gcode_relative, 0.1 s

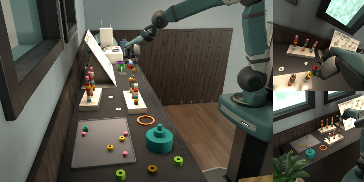R 526 -251 173, 15 14 -98, 69 -73 0, 4, tips 15 33 124, 16 59 126, 7 45 63. Base. Camera 802 690 454, -28 -88 -39, -95 31 0

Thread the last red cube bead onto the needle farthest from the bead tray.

G91 G1 X0.0 Y0.0 Z0.0 A0.0 B0.0 C0.0 S0.0
